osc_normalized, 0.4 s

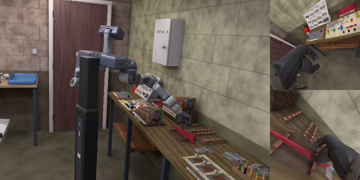R 441 -466 78, 6 -15 -99, 94 -31 10, 17, tips 15 31 124, 23 63 126, 6 63 125, -10 40 66, -22 39 59. L 221 611 289, 0 0 -100, -97 -26 0, 17, tips 15 -31 124, 24 -63 126, 6 -63 125, -10 -40 66, -21 -39 60. Base. Camera -933 -1561 710, 61 76 -22, 79 -61 7

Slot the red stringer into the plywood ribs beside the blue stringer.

[0.000, -0.004, -0.033, 0.000, 0.000, 0.000, 0.64, 0.000, 0.000, 0.000, 0.000, 0.000, 0.000, 0.000, 0.000, 0.000, 0.000, 0.000, 0.000, 0.000, 0.000, 0.000, 0.000, -0.003, 0.000, 0.000, 0.000, 0.000, 0.65, 0.000, 0.000, 0.000, 0.000, 0.000, 0.000, 0.000, 0.000, 0.000, 0.000, 0.000, 0.000, 0.000, 0.000, 0.000, 0.000, 0.000, 0.000]
